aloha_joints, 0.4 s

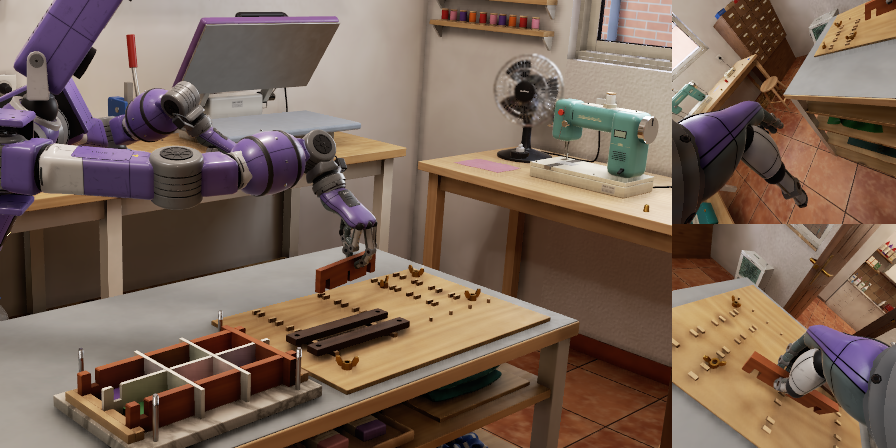R joints 118 12 -80 49 45 -89 79, 722 -142 91, 0 0 -100, 72 -69 0, 8, tips 15 36 124, 24 58 125, 7 59 125, -10 43 56. L joints 58 70 -8 131 63 -89 41, 455 302 121, 0 0 -100, -100 0 0, 96, tips 15 12 123, 21 -106 124, 4 -106 125, -13 -107 122. Torso joints 363. Base. Camera 531 -1898 654, 8 96 -27, 100 -7 4
[1.008, 1.227, -0.145, 2.286, 1.098, -1.554, 0.714, 1.00, 0.015, 0.012, 0.123, 0.021, -0.106, 0.124, 0.004, -0.106, 0.125, -0.013, -0.107, 0.122, 2.062, 0.209, -1.391, 0.862, 0.788, -1.550, 1.384, 0.08, 0.015, 0.036, 0.124, 0.024, 0.058, 0.125, 0.007, 0.059, 0.125, -0.010, 0.043, 0.056, 0.363, 0.000, 0.000, 0.000]

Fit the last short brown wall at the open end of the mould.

[1.009, 1.227, -0.146, 2.287, 1.098, -1.555, 0.715, 1.00, 0.015, 0.012, 0.123, 0.021, -0.106, 0.124, 0.004, -0.106, 0.125, -0.013, -0.107, 0.122, 2.089, 0.441, -1.336, 1.199, 0.836, -1.632, 1.306, 0.00, 0.016, 0.047, 0.121, 0.023, 0.052, 0.123, 0.006, 0.053, 0.122, -0.010, 0.043, 0.056, 0.363, 0.000, 0.000, 0.000]
